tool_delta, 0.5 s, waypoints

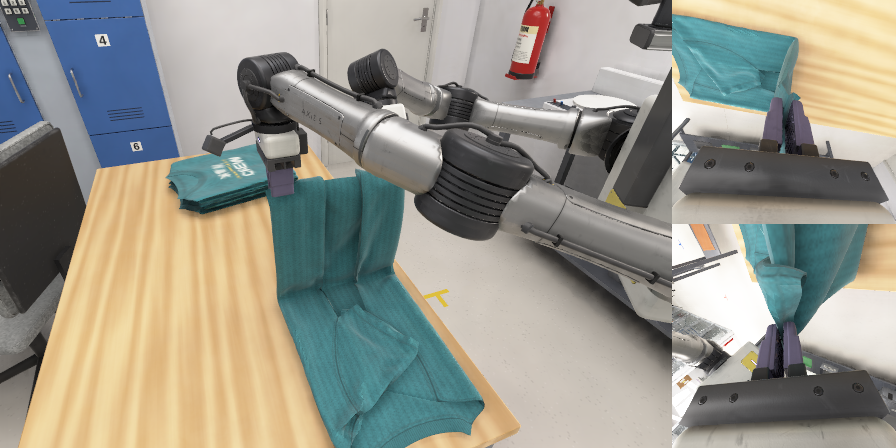R 105 332 652, 20 82 -53, -29 57 77, 5. L -93 330 573, 2 100 -5, -35 6 94, 8. Base. Camera 622, 0 58 81, 100 0 0

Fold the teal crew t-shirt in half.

R500495515496500500495 L499489511499500500498 B500500500
